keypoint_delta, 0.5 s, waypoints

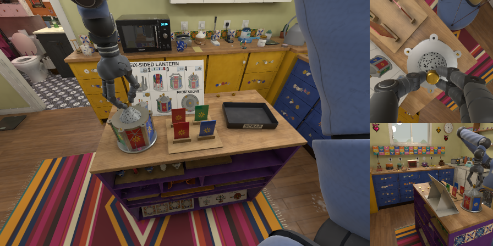R -237 329 482, 0 100 0, -64 0 -77, 17, tips 0 -21 176, 15 19 178, -15 19 178. Camera 554, 0 68 73, 100 0 0

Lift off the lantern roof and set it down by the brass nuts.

R499475500491500487513500513t500520491i500484494m500485494
